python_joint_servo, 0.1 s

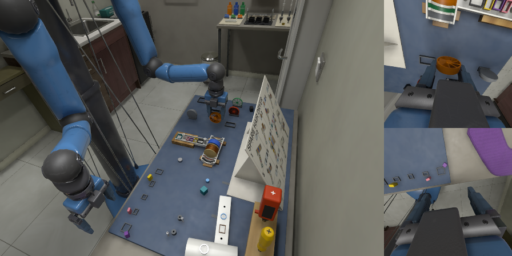R joints 45 -7 122 0 -115 -45, 290 -424 981, 0 0 -100, 0 -100 0, 94. L joints -7 7 95 -1 -102 -84, 479 169 924, 0 1 -100, -100 1 0, 54. Torso joints 806. Base. Camera 691 -586 1566, -31 67 -68, 93 35 -8
right.servo_j([0.780, -0.125, 2.127, -0.003, -2.001, -0.781])
right.gripper.move(0.094)
left.servo_j([-0.120, 0.127, 1.659, -0.009, -1.786, -1.465])
left.gripper.move(0.054)
torso.move(0.806)
base.move(0.000, 0.000, 0.000)

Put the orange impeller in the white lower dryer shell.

right.servo_j([0.781, -0.125, 2.127, -0.002, -2.001, -0.781])
left.servo_j([-0.241, 0.194, 1.581, -0.003, -1.773, -1.342])
left.gripper.move(0.049)
